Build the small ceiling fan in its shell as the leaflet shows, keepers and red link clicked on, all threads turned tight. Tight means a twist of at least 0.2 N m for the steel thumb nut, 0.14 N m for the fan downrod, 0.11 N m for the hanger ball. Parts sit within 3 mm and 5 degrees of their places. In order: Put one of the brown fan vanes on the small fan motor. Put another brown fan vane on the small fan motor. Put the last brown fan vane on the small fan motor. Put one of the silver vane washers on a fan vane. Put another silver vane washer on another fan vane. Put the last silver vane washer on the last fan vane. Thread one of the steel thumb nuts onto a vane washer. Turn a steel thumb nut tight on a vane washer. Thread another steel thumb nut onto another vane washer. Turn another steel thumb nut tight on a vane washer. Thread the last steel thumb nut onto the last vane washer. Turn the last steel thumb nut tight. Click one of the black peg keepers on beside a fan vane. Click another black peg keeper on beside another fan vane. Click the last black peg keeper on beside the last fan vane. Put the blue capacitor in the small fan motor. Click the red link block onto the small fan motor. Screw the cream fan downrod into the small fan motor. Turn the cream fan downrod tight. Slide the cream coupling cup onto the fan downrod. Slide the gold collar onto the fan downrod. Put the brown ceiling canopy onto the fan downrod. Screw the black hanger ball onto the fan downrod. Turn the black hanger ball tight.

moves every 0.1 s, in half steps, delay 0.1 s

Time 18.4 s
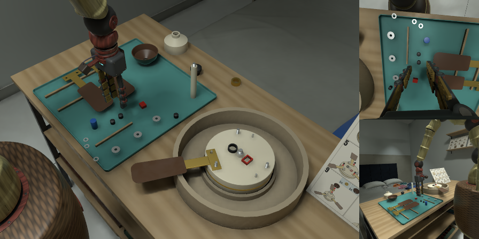C548 R445698450501600499431501572045e422538401

R417506579502600501500
R417506579502600501500
R418508577501600503500
R420506576503600503500
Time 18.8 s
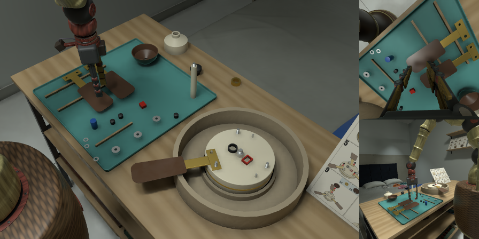C548 R429700467501600499495501600045e413543411

R423506575504596502500
R429506567504588502500
R439508554502574501500
R463514534502546501500
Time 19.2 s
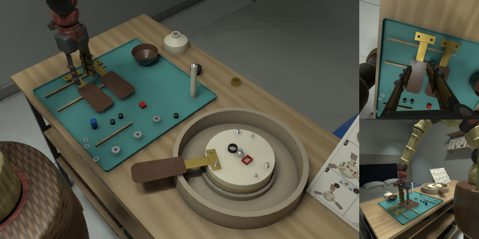C548 R413702482500600499559501581045e404548419

R485520515502520501500
R497516501
hold
R501496498502500501500
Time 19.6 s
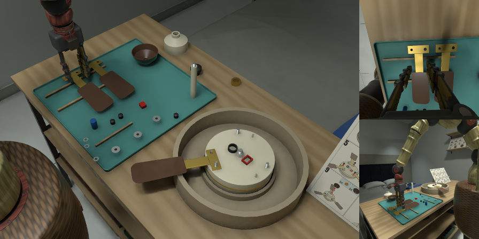C548 R408706487500600499575500566045e402552423

hold
hold
R499496497
hold
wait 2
